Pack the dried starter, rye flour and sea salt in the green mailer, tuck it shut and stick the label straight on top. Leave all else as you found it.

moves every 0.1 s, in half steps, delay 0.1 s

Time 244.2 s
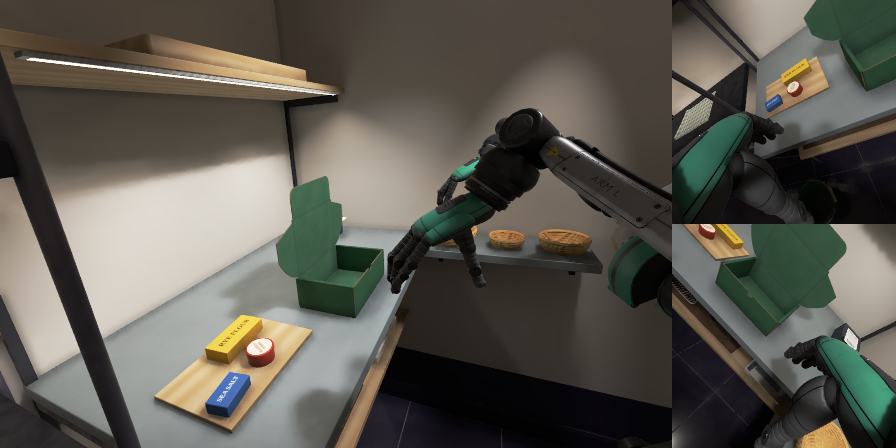C517 R585559459500600501401500517096t515488623i521606624m504606625r487607622l472604602e680557463 L536558354500600500599500484096t515512623i521394624m504394625r487393622l472396602e584547277

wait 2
Li501500500r500511501l500502501
Li502500500m501500500r500542494l502524507
Li502500500m502500500r502563467l506554496
Lr503550448l507561468
Lr502523457l505538455
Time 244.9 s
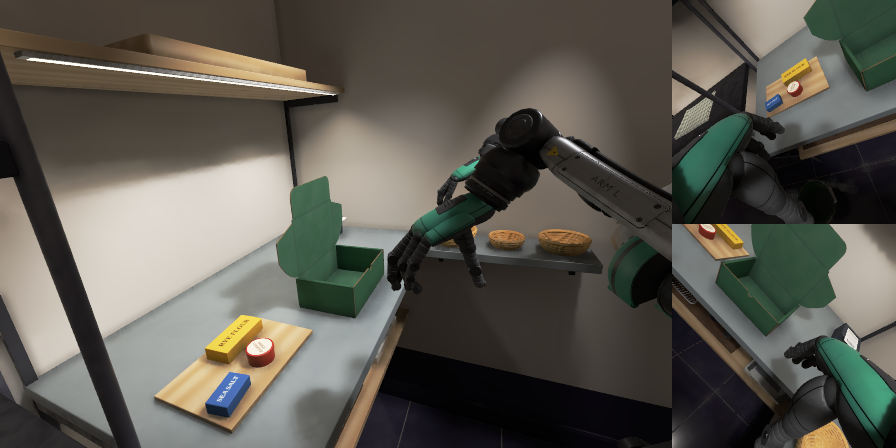C517 R585559459500600501401500517096t515488623i521606624m504606625r487607622l472604602e680557463 L536558354500600500599500484096t515512623i523395624m505394625r488438613l474424609e584547277

Ll501510466
Ll500499484
Lr500500498
Lr500499496l501500496
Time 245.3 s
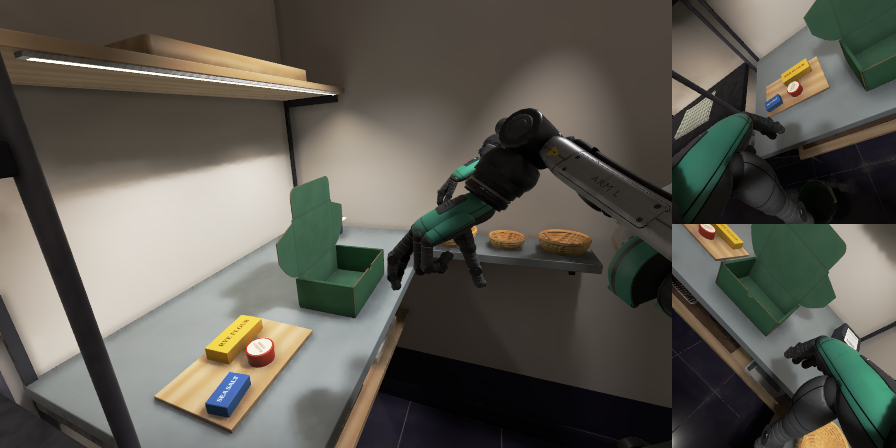C517 R585559459500600501401500517096t515488623i521606624m504606625r487607622l472604602e680557463 L536558354500600500599500484096t515512623i523394624m506394625r490461570l478461563e584547277

Ri501500500r500489501l500498501
Ri502500500m501500500r500458494l502476507 Lr500500498
Ri502500500m502500500r502437467l506446496 Lr500500499
Rm502500500r503450448l507439468
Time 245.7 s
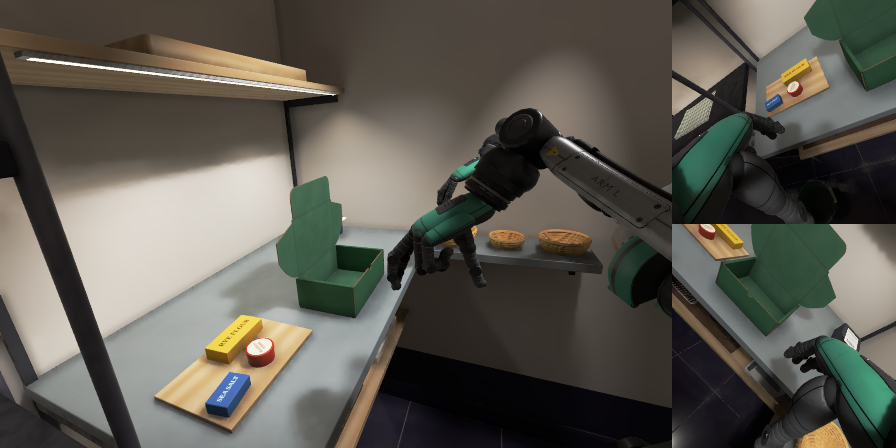C517 R585559459500600501401500517096t515488623i522605624m504606625r487590622l472597606e680557463 L536558354500600500599500484096t515512623i523394624m506394625r490460567l479461559e584547277

Rl505462455
Rl501489465
Rl500500486
Rr500500495l501500495
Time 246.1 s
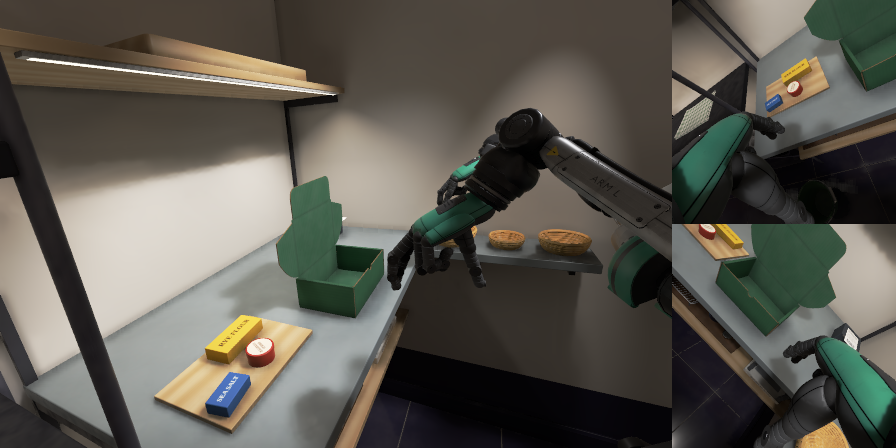C517 R585559459500600501401500517096t515488623i523606624m506606625r490540571l479538566e680557463 L536558354500600500599500484096t515512623i523394624m506394625r490460566l479461559e584547277

R501496498l501501496 L503496500
R503486500r500501497l500501497e502490501 L503486500e496500505
R504474501e503480502 L503474500e494496508
R506466499500500503500e507466500 L506464499500500503500e500484507
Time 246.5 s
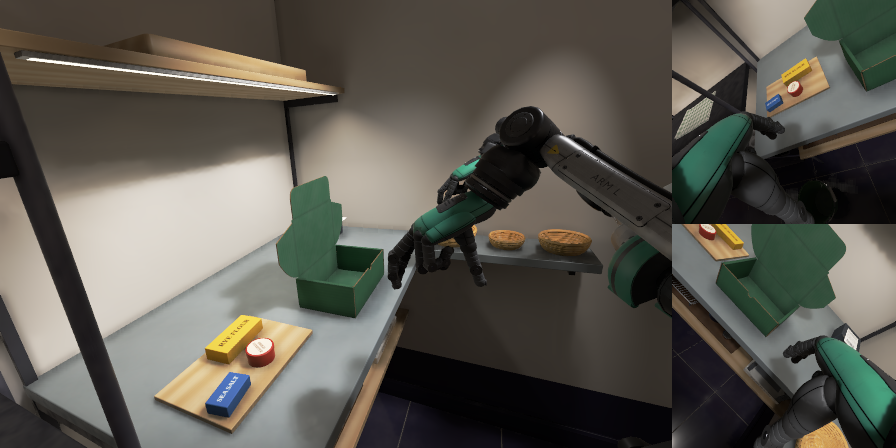C517 R585558459500600501401500517096t515488623i523606624m506606625r490540567l479539560e680556463 L536557354500600500599500484096t515512623i523394624m506394625r490460566l479461559e584547278

R504460498e511456498 L506460499e502478507
R504452498e510444497 L504452501e506470512
R503446500e509436494 L500444500e509464514
R500450500e509438494 L500450500e509464512
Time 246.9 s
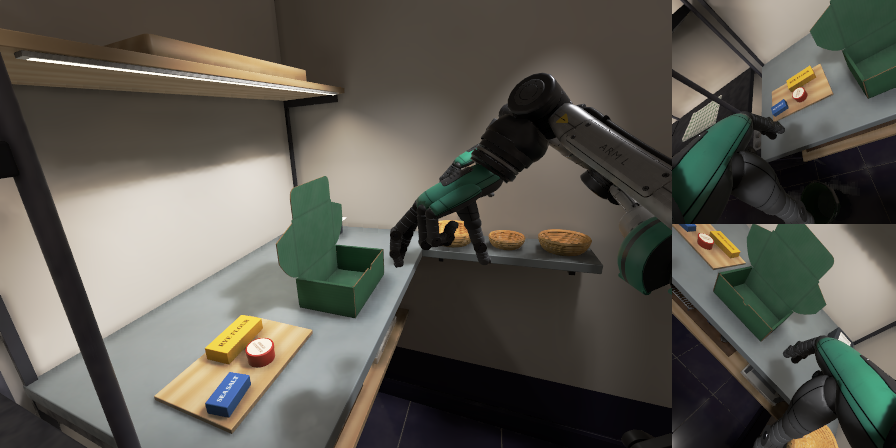C517 R586549459498600501401498517096t515488623i523606624m506606625r490540566l479539560e682546463 L537547354499600500599501484096t515512623i523394624m506394625r490460566l479461559e584542280

R500454500e509440494 L500456500e510464507
R500458500e511444496 L500458500e511464506
R500458500e508446496 L500458500e511464506
R500458500e508446496 L500458500e511464506
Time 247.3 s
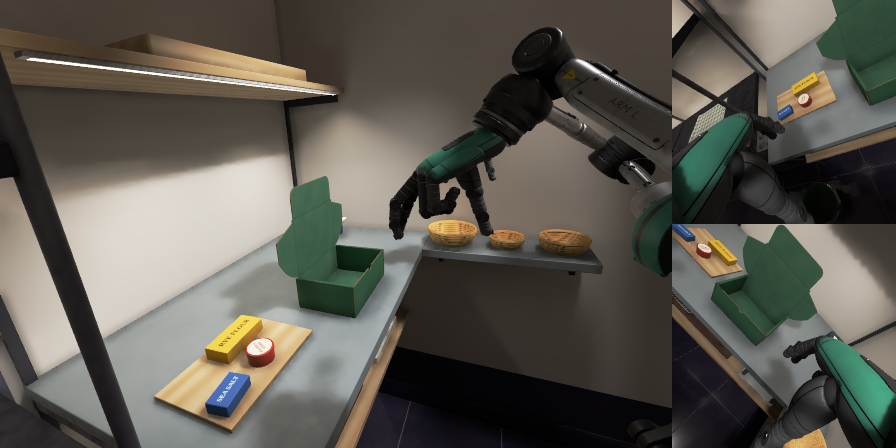C517 R587538459499600501401499517096t515488623i523606624m506606625r490540566l479539560e684533461 L537536354499600500599501484096t515512623i523394624m506394625r490460566l479461559e586533282

R500458500e508446496 L500458500e511462506
R500460500e508448496 L500460500e511462506
R500462500e508450496 L500462500e509466504
R500460500e506450495 L500460500e510466507
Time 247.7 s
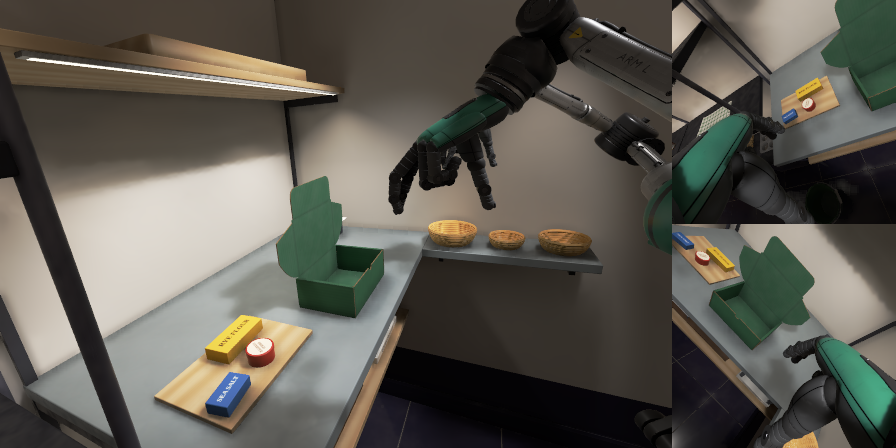C517 R587529459499600501401499517096t515488623i523606624m506606625r490540566l479539560e686521460 L537527354499600500599501484096t515512623i523394624m506394625r490460566l479461559e589525284

R500460500e505450496 L500460500e510466507
R500458500e505450496 L498460499e510464507
R500460500e505450496 L498462499e509464504
R500462500e502452497 L500462500e510464507
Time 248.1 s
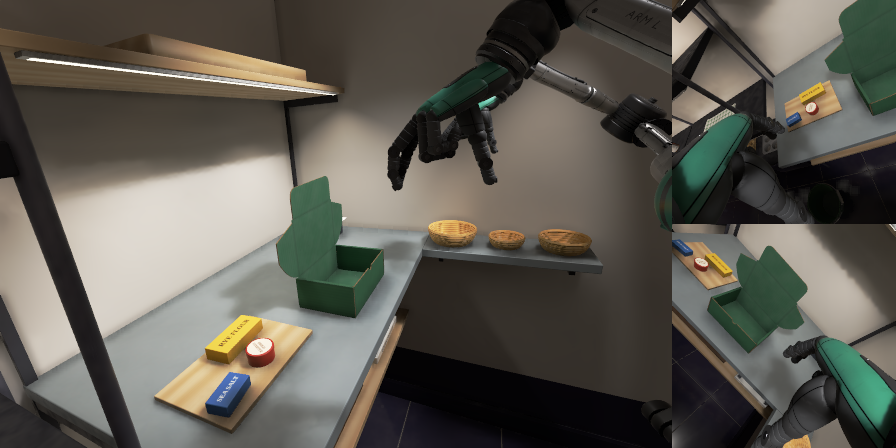C517 R586520459499600501401498517096t515488623i523606624m506606625r490540566l479539560e687510459 L537519354499600500599501484096t515512623i523394624m506394625r490460566l479461559e591517286

R499460502e502452497 L499460502e508466509
R499460502e502452497 L499460502e508464509
R498460499e501452496 L500460500e508464509
R498464499e501456498 L500464500e507468508
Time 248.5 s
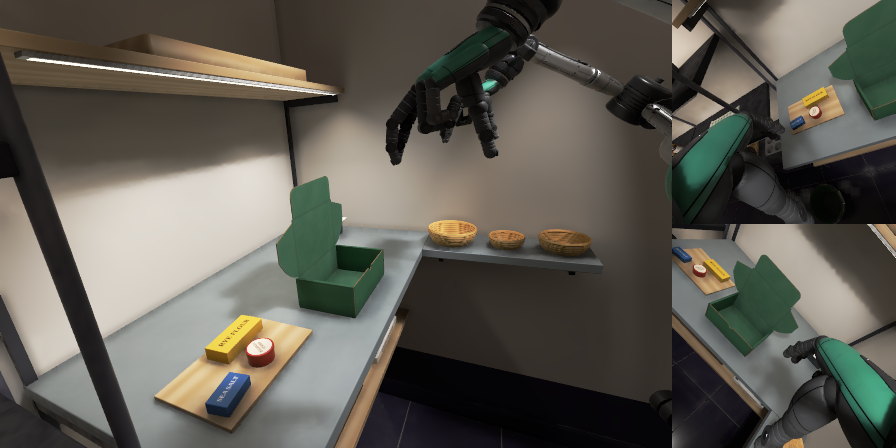C517 R586512459499600501401499517096t515488623i523606624m506606625r490540566l479539560e688499458 L536510354499600500599501484096t515512623i523394624m506394625r490460566l479461559e593510287

R500462500e501454498 L498464499e506468509
R499458502e500452497 L498458499e507466510
R500462500e500456497 L498462499e506468509
R500466500501500498500e498460499 L499466502e504472511
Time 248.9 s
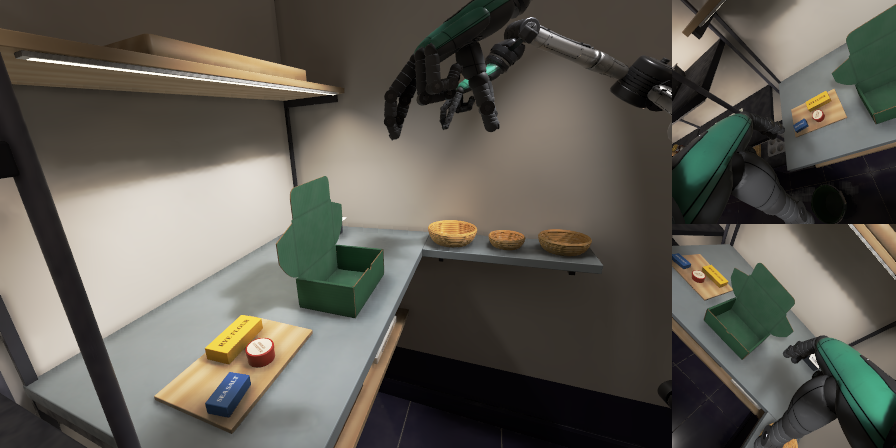C517 R586503459499600501401499517096t515488623i523606624m506606625r490540566l479539560e688489458 L536502354499600500599501484096t515512623i523394624m506394625r490460566l479461559e594502289

R498470499e499462502 L499472502e503476510
R497478500e500468503 L498478499e501482506
R497488500e500482503 L498488499e500494507
R500498500 L500498500e498504506
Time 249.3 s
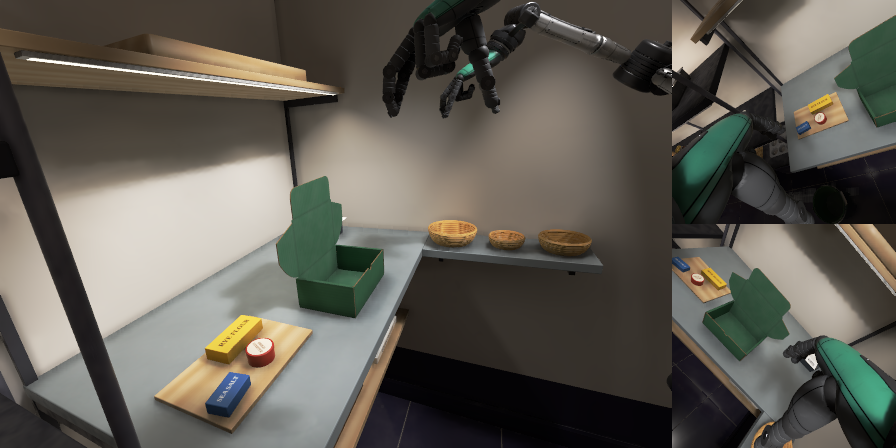C517 R585497459499600501401499517096t515488623i523606624m506606625r490540566l479539560e688481458 L536495354499600500599501484096t515512623i523394624m506394625r490460566l479461559e595497291

hold
L499498502498500499500
L500496500
hold
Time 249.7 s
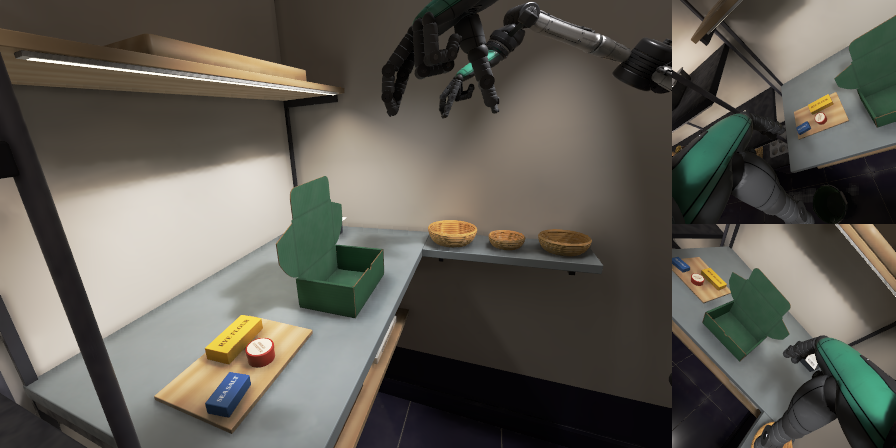C517 R585497459500600501401499517096t515488623i523606624m506606625r490540566l479539560e688481458 L535495354500600500599500484096t515512623i523394624m506394625r490460566l479461559e595498292

hold
R500508500498500499500
R499528502500500497500e497520510
R499552502501500496500e497538520
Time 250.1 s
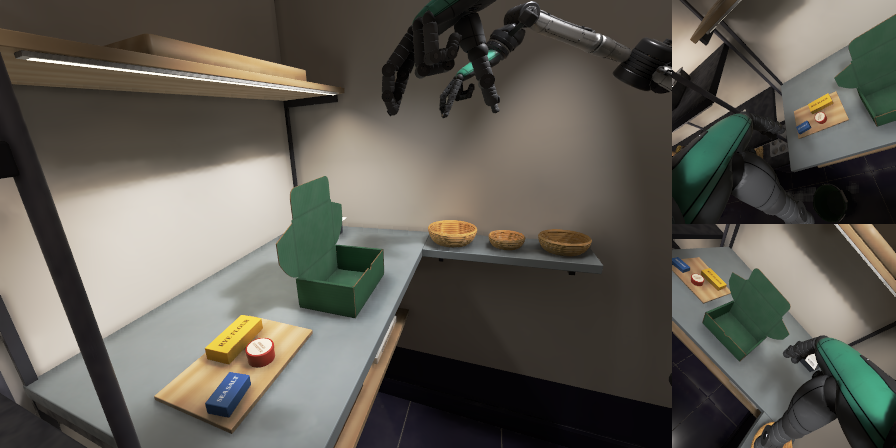C517 R585498459500600501401500517096t515488623i523606624m506606625r490540566l479539560e688481458 L536495354500600499599500484096t515512623i523394624m506394625r490460566l479461559e595497292

R500572500e499552524
R502586497502500497500e501572528
R504598491503498500500e501588528
R506600485503500502500e509598524
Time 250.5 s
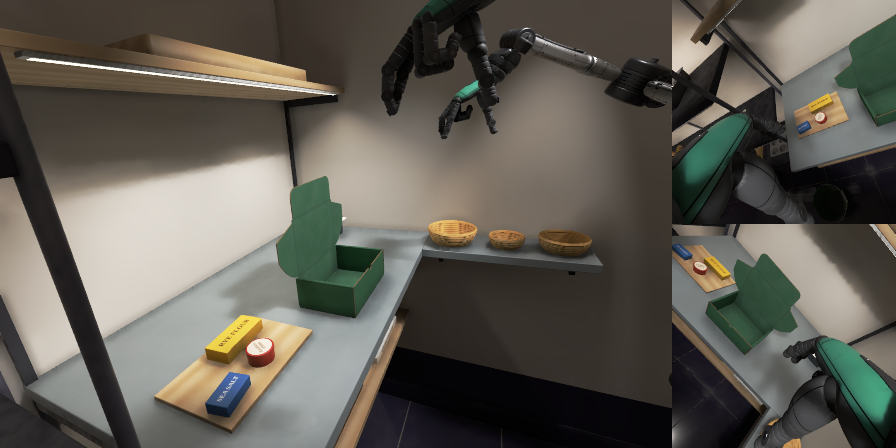C517 R585513459502600502401502517096t515488623i523606624m506606625r490540566l479539560e688492463 L535495354500600499599500484096t515512623i523394624m506394625r490460566l479461559e595497292

R508596479504502505500e511602518
R511588476503502510500
R513576472502504514500
R514560471502508517500
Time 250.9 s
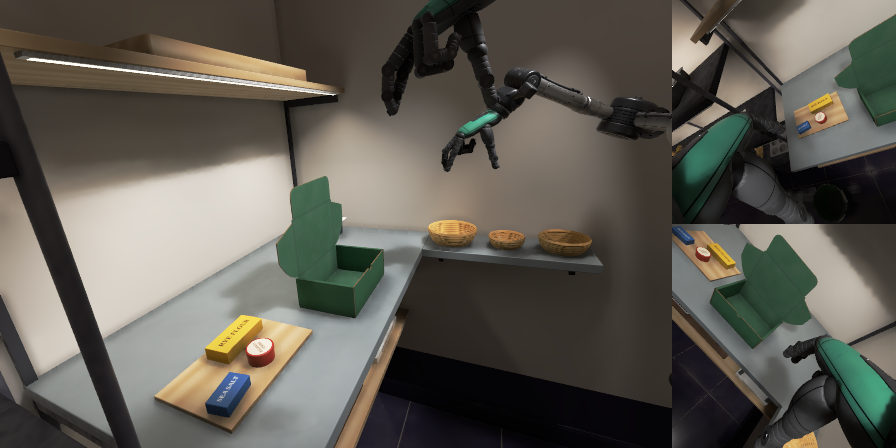C517 R587534456498600504402497518096t515488623i523606624m506606625r490540566l479539560e690514467 L535495354500600499599500484096t515512623i523394624m506394625r490460566l479461559e595497292

R516546475501510518500
R517534478501510518500
R516522482501510518500
R515512486502510514500
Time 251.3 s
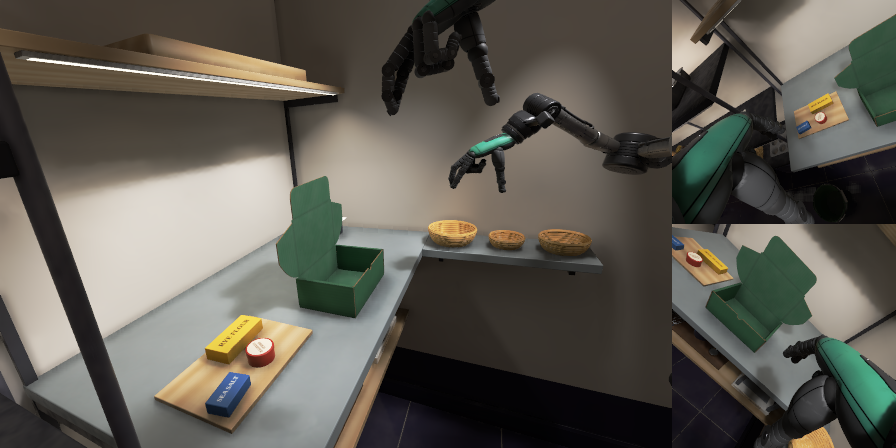C517 R589545451485599506404484524096t515488623i523606624m506606625r490540566l479539560e695536464 L536495354500600499599500484096t515512623i523394624m506394625r490460566l479461559e595497292

R512506491500508510500
R506504495
hold
R500500500500500500500
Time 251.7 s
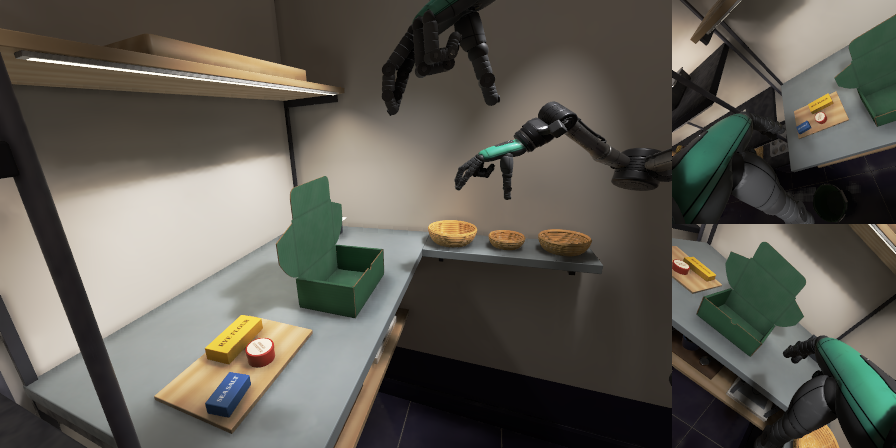C517 R592547449477597507408476530096t515488623i523606624m506606625r490540566l479539560e698544460 L536495354500600499599500484096t515512623i523394624m506394625r490460566l479461559e595497292

hold
hold
L496526492502508501500t500497501i501506501m500503500e494516471
L490558483501518498500t500492501i501511501m500508500e489534452
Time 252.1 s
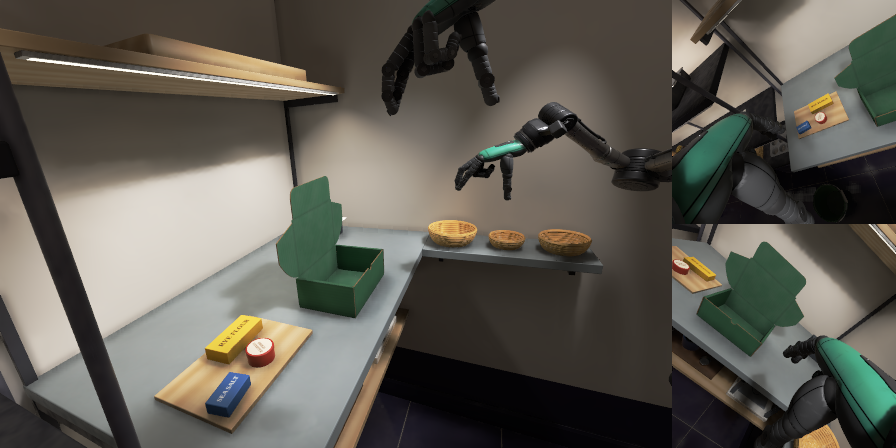C517 R592547449477597507408476530096t515488623i523606624m506606625r490540566l479539560e698545460 L535496354500600499599500483096t515512623i523395624m506394625r490460566l479461559e595497292

L483584472501524498500t500488501i500514501m500512500e487556440
L479598467500528500500t500488500i500506500m500512500e491570438
L478608466501530498500t500496500i500504500m500505500
L480600470503532500500t500495500i500503500m500505500
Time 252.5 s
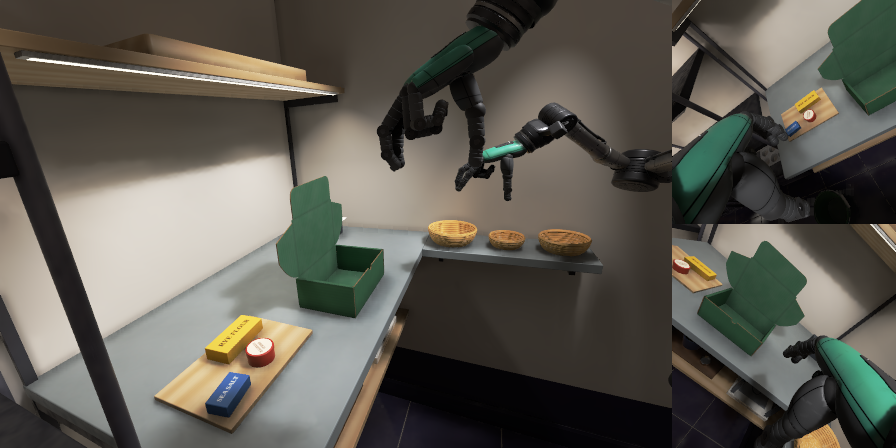C517 R592547449477597507408476530096t515488623i523606624m506606625r490540566l479539560e698545460 L532515348500600499594500465076t515499624i524408626m506407625r490460566l479461559e593509280

L481606469500532500500t500491501i500504500m500504500r500500499
L481604469500530500500t500497500i500501500m500502500
L479604467500530500500t500494500i500503500m500503500
L478604466500530500500t500503500i500499500m501500500
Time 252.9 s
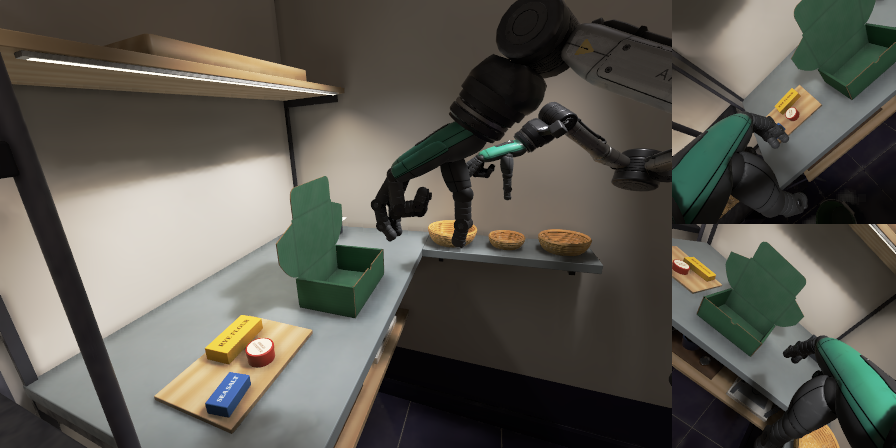C517 R592547449477597507408476530096t515488623i523606624m506606625r490540566l479539560e698545460 L527537342500600500583500444067t515494625i524411626m506411625r490460566l479461559e594523269

L479606467501530498500i500499500
L478606469503530500500m500499500
L478606469502530501500
L479604467500530500500
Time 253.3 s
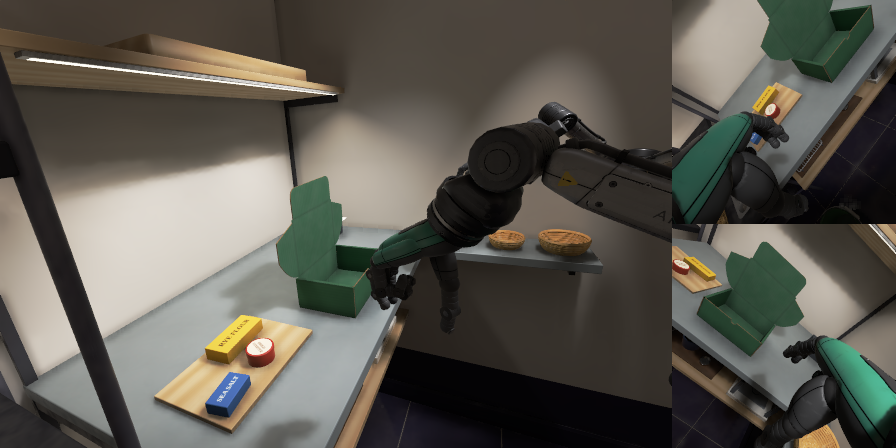C517 R592547449477597507408476530096t515488623i523606624m506606625r490540566l479539560e698545460 L522560335501600500568500427070t515496625i524411626m506411625r490460566l479461559e598535264

L479602467500530500500
L481598471499528502500
L485580476499522502500
L489556482502516501500
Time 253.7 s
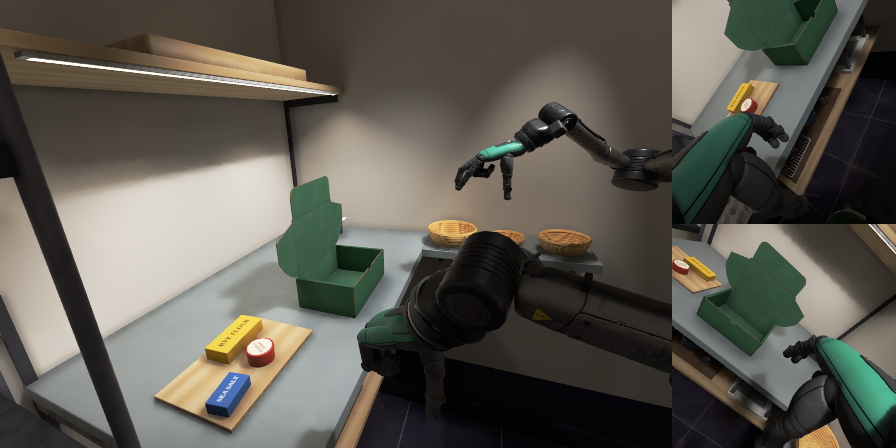C517 R592547449477597507408476530096t515488623i523606624m506606625r490540566l479539560e698545460 L518582329501600500551499414070t515496625i524411626m506411625r490460566l479461559e600542265

L494528491502510501500
hold
L500500500
hold
hold
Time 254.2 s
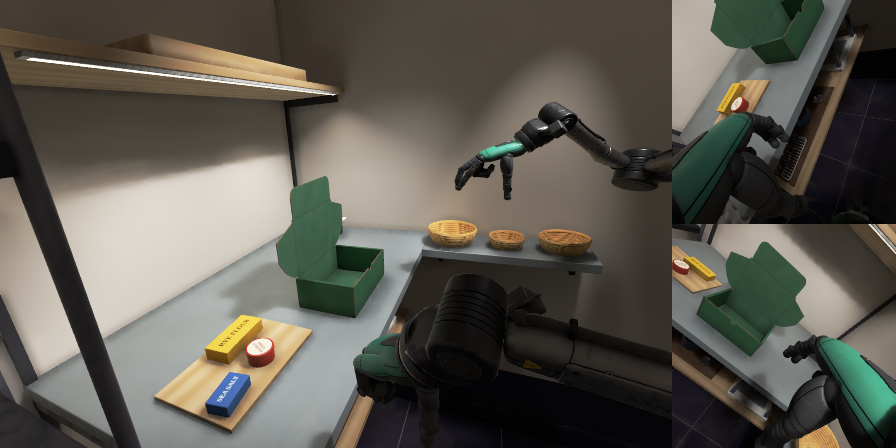C517 R592547449477597507408476530096t515488623i523606624m506606625r490540566l479539560e698545460 L517588327500600501546500411070t515496625i524411626m506411625r490460566l479461559e600544267

B503499499
B508498498
L499500502 B514496497
B519494495
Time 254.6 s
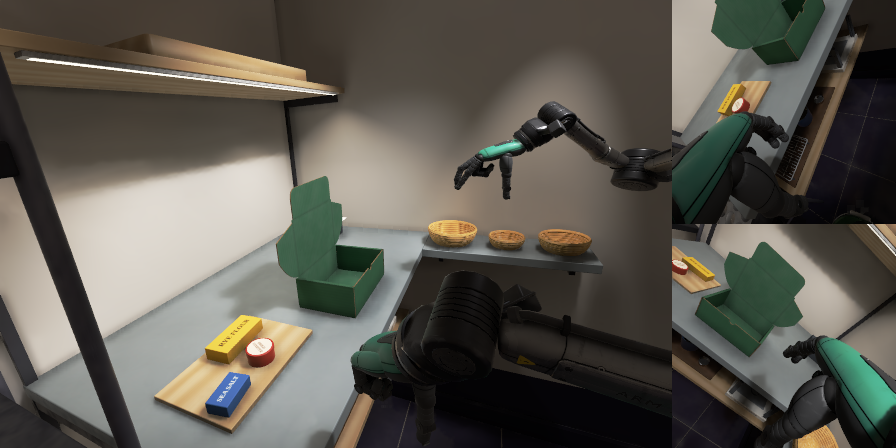C517 R591546450477597508408476530096t515488623i523606624m506606625r490540566l479539560e697545461 L516587328500600501545501411070t515496625i524411626m506411625r490460566l479461559e598544268

B524493494
B529492493
B532490492
B535489491
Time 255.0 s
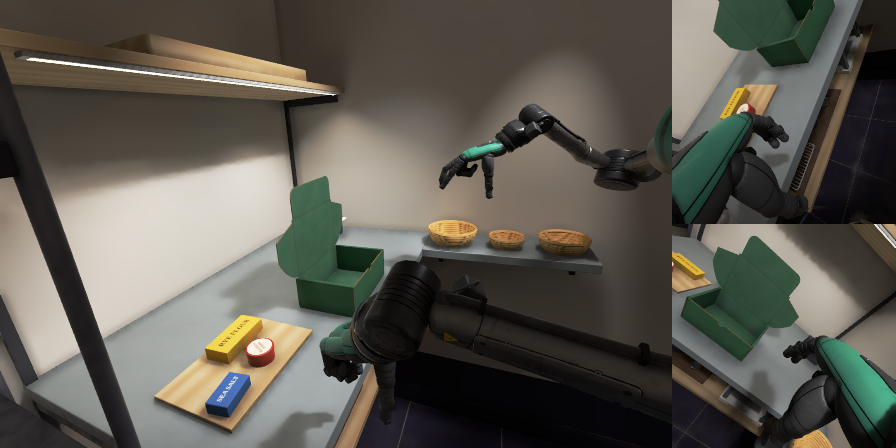C517 R582547457477597508408476532096t515488623i523606624m506606625r490540566l479539560e690545465 L505587337500600501544500410070t515496625i524411626m506411625r490460566l479461559e588544274

B538488491
B541488490
B541488490
B541488490
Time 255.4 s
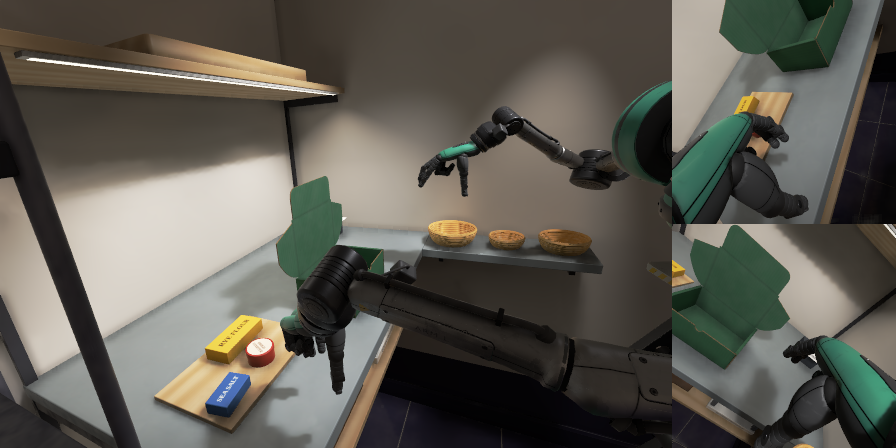C517 R570547468477597508409476534096t515488623i523606624m506606625r490540566l479539560e678545473 L489587350500600501541500409070t515496625i524411626m506411625r490460566l479461559e571544284

B541487490
B540488490
B538489490
B535490491
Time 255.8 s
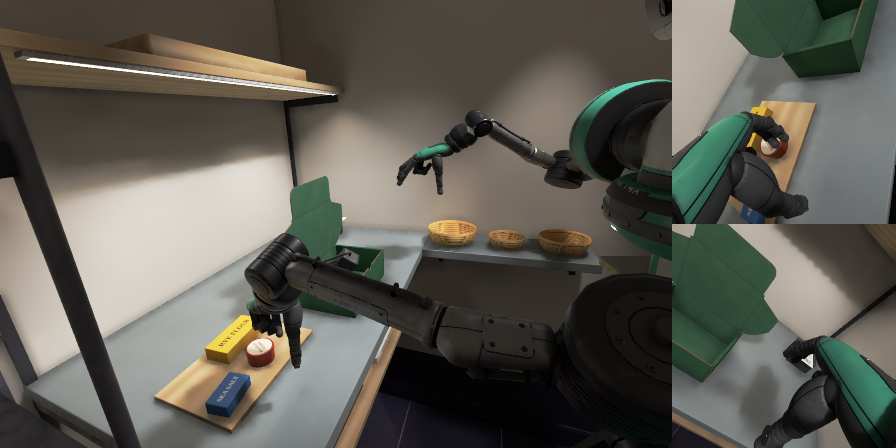C517 R557547479478597509410476537096t515488623i523606624m506606625r490540566l479539560e666545481 L473588364500600500538500408070t515496625i524411626m506411625r490460566l479461559e553544296

B531490492
B527492493
B523493495
B517495496
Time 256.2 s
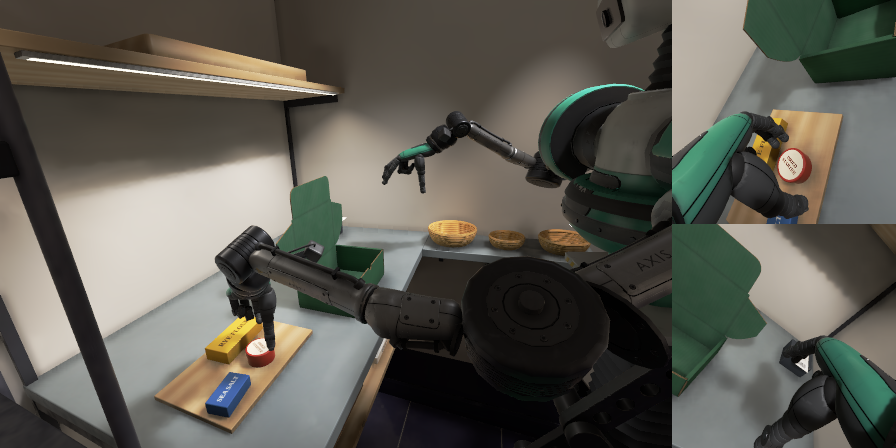C517 R548547488478597510411476539096t515488623i523606624m506606625r490540566l479539560e657545488 L461588375501600500536500407070t515496625i524411626m506411625r490460566l479461559e539544306

B512496497
B506498498
hold
hold
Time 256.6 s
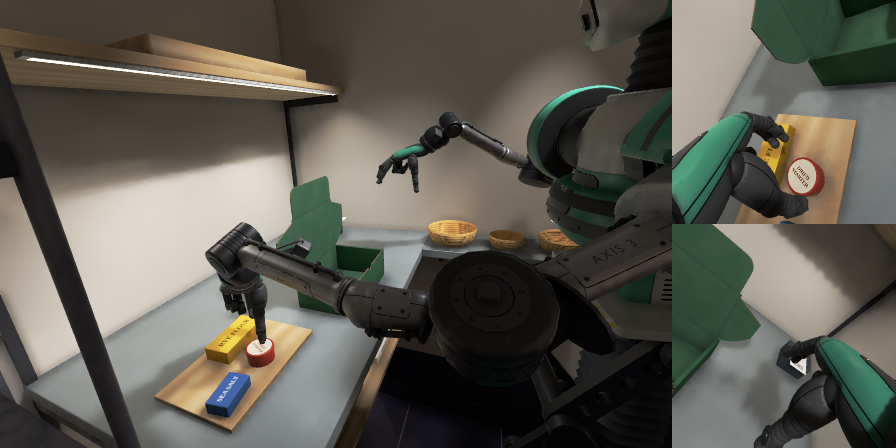C517 R545547491478597510411476540096t515488623i523606624m506606625r490540566l479539560e653545491 L457588379501600500535500406070t515496625i524411626m506411625r490460566l479461559e533544310

L501516496500492500500
L494538495499486502500
L492552497499486502500
L493550500500490500500
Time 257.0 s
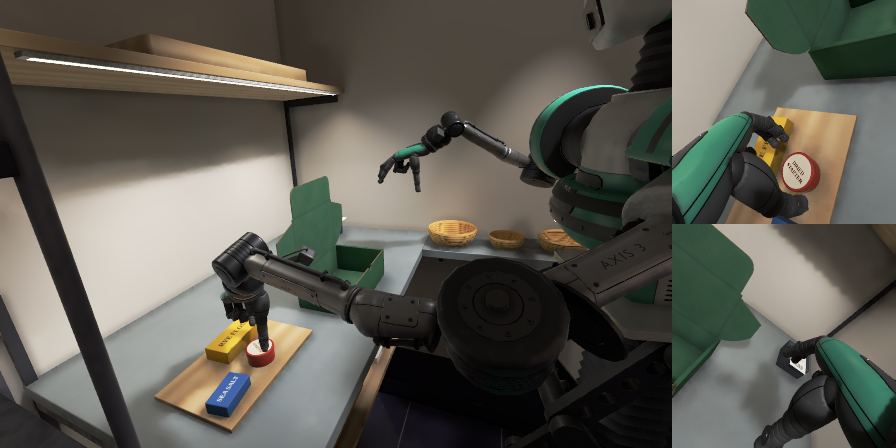C517 R546547491478597510411476540096t515488623i523606624m506606625r490540566l479539560e653545490 L457593377500600500541500409070t515496625i524411626m506411625r490460566l479461559e534546309

L498546499
L500536500
L501520498
hold
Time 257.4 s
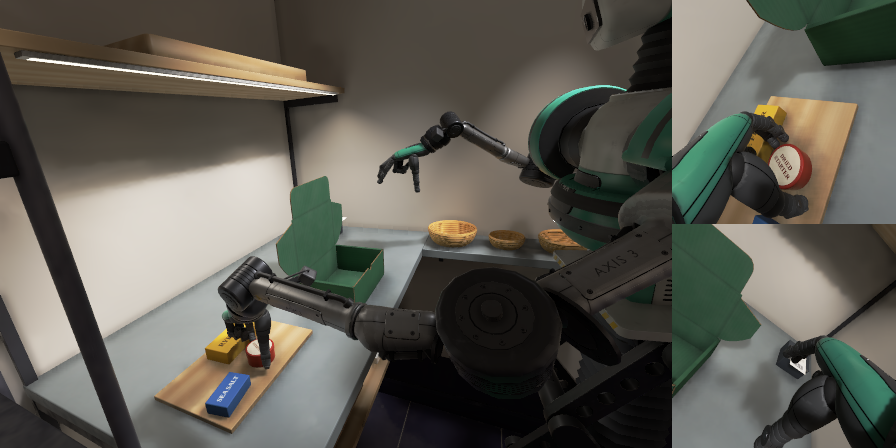C517 R546547491478597510411476540096t515488623i523606624m506606625r490540566l479539560e653545490 L457602378500600500544500410070t515496625i524411626m506411625r490460566l479461559e536549311

hold
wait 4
L499498502
hold
hold
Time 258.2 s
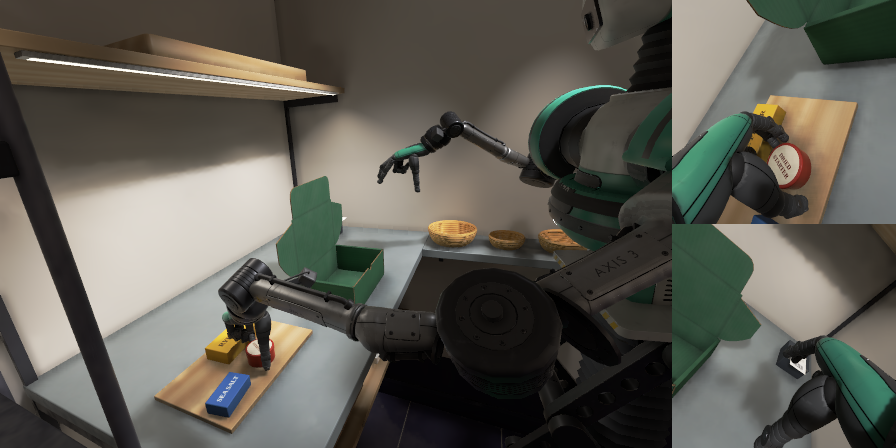C517 R546547491478597510411476540096t515488623i523606624m506606625r490540566l479539560e653545490 L456602378500600500544500410070t515496625i524411626m506411625r490460566l479461559e536549311

hold
Lt500497500i500504500m500505500
L501502498
Li500504500m500505500
Lt500497500i500504500m500505500
Li500505500m500505500
